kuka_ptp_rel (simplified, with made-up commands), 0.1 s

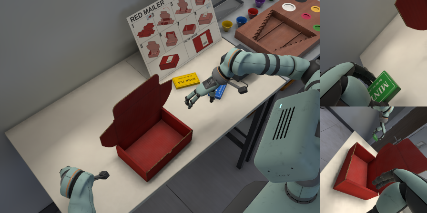R joints 49 67 -27 119 107 -77 12, 475 -179 152, 11 4 -99, 46 89 9, 72, tips 13 -3 105, 18 82 105, 4 82 105. L joints 42 53 -11 105 79 -103 59, 566 309 116, -1 0 -100, -100 6 1, 41, tips 13 -12 104, 18 -66 105, 4 -66 105. Torso joints 212. Base. Camera 55 438 1116, 42 -42 -80, -72 -70 -1

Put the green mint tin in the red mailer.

R: GRIP(72.6)
L: PTP_REL {A1 -0.18, A2 -0.02, A3 -0.33, A4 1.62, A5 1.42, A6 -0.02, A7 -1.14}
L: GRIP(26.1)
